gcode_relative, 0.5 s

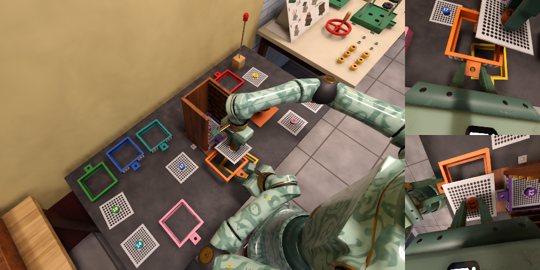R 520 26 155, -12 12 -98, 99 -2 -13, 26. L 426 73 97, 62 0 -78, -3 -100 -3, 31. Base. Camera 355 352 895, 34 -33 -88, -71 -70 -1

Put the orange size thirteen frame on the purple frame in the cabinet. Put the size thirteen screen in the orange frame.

T1 G91 G1 X0.0 Y0.0 Z0.0 A0.0 B0.0 C0.0 S13.3
T2 G91 G1 X1.8 Y-36.5 Z3.6 A-1.0 B-0.9 C0.1 S15.7
